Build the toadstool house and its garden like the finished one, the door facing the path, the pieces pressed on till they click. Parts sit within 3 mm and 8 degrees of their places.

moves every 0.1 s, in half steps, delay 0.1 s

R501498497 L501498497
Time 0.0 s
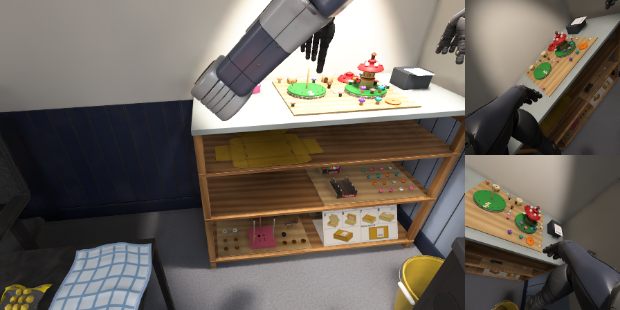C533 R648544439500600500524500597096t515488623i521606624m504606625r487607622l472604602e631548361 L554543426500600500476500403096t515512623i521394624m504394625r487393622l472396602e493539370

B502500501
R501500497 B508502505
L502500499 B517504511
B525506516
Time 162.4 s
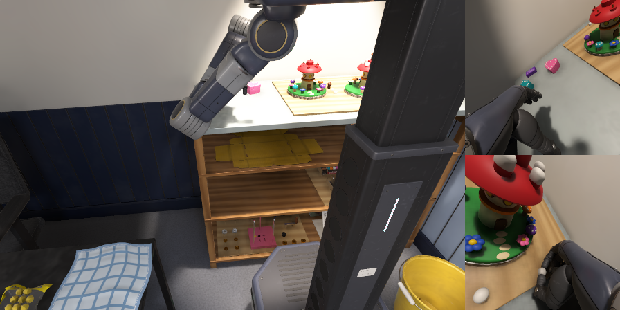C533 R674606552500600500428500569004t517532606i518559607m507544572r490540564l479539558e683547461 L507579489500600500510500401096t515512623i521394624m504394625r487393622l472396602e469575415

R476454504500494500500m500500497r500500497l501500498
R454444511500486500500t500504498m500500497r500500497l500500498e495468522
R430444517500478500500i500496498m500500497r500500497l500500498
R412452519500472500500
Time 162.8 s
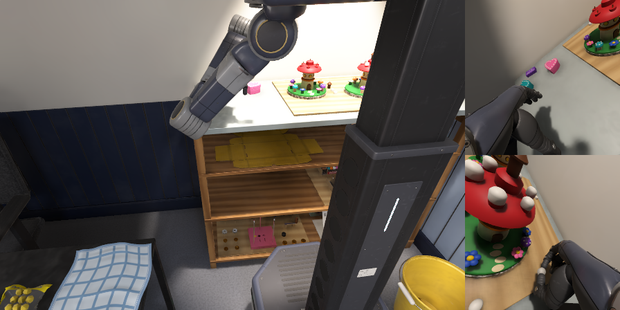C533 R669597554500600501424500565004t518533606i519559608m507544569r490540561l479539555e683542463 L507579489500600500510500401096t515512623i521394624m504394625r487393622l472396602e469575415

R402460519500468500500t500503499m500500497r500501498l500501498
R403462516500468500500
R403464509498468501500e457474545
R400464501500466500500m500501499r500501499l500501499
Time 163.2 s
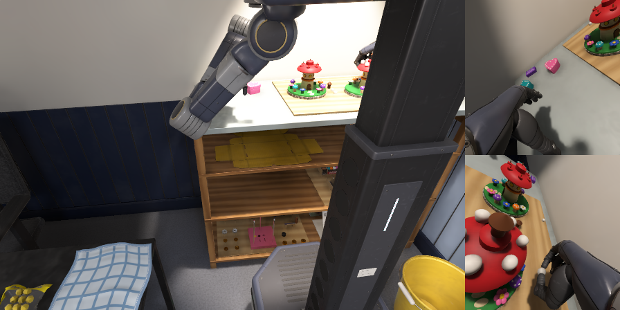C533 R648588558500600500411500546003t518533606i518559608m507544565r490541559l478540553e676538473 L507579489500600500510500401096t515512623i521394624m504394625r487393622l472396602e469575415

R402464492500466500500
R404464484501466502500
R404466474501466502500e468486524
R407468463500466500500e473484520
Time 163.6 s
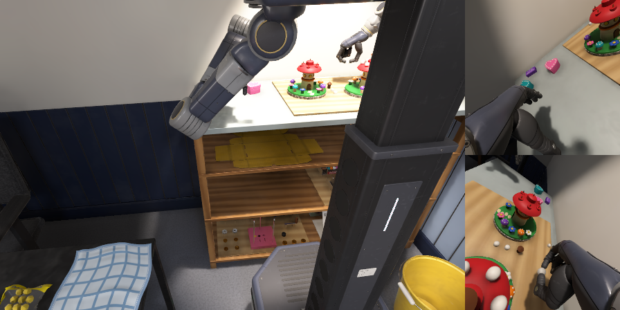C533 R626580558500600500402500521004t518533606i518559608m507545564r490541558l478541552e667534480 L507579489500600500510500401096t515512623i521394624m504394625r487393622l472396602e469575415

R410470454500466500500e474490519
R413474447500466500500e475498516
R416476440498466501500e479496511
R420478435498466501500
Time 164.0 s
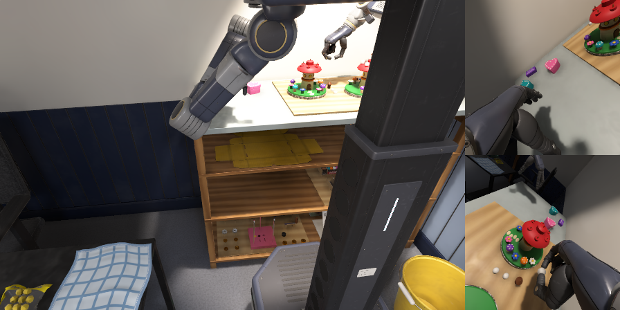C533 R606573548500600501400500495004t518533606i518559608m507545564r490541558l478541552e662531484 L507579489500600500510500401096t515512623i521394624m504394625r487393622l472396602e469575415

R427482436500470500500
R436488439500474500500
R456494455498480501500
R474498471499488503500e492496505
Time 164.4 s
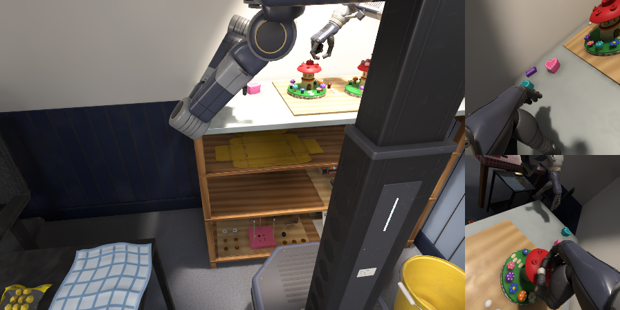C533 R589570535501600501404501471004t518533606i518559608m507545564r490541558l478541552e659531486 L507579489500600500510500401096t515512623i521394624m504394625r487393622l472396602e469575415

R488500486e497498502
hold
R502500496500500500500
hold
